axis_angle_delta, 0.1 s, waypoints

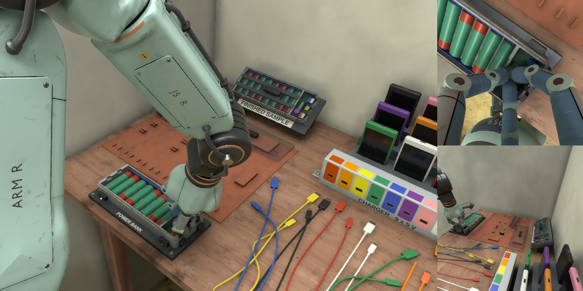R 249 -175 44, 26 24 -93, -68 -65 -36, 6, tips 0 -11 145, 10 5 145, -10 5 145. Camera -254 -161 608, 78 -12 -62, -13 -99 4

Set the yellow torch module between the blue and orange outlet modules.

position: -0.3 -0.3 0.9; gripper: 0.7; thumb: 0.0 -0.3 0.0; index: 0.1 0.1 0.0; middle: -0.1 0.1 -0.1
